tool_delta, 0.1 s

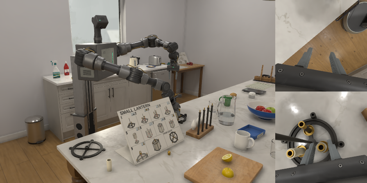R 308 623 1555, 42 86 30, 58 0 -81, 36. L 326 412 1918, 0 100 0, -98 0 20, 50. Base. Camera 683, 0 27 96, 100 0 0

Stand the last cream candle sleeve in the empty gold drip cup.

R524501461500500500500 L500500500500500500500 B500500500
